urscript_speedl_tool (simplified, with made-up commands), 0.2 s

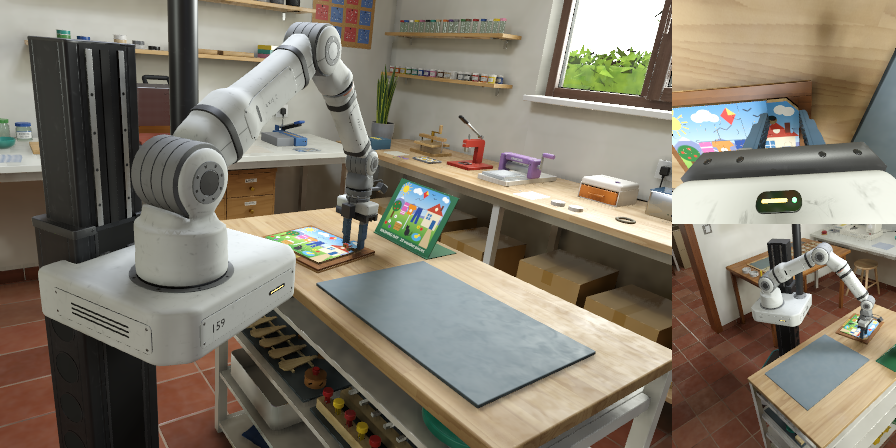R 85 472 1289, -1 100 0, 71 1 -70, 43. Base. Camera 507, 2 31 95, 100 -8 0

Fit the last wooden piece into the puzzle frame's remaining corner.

speedl(in_tool([0.001, -0.001, 0.006, 0.00, 0.00, 0.00]), a=5)
rq_move(179)
set_base([0.000, 0.000, 0.00])
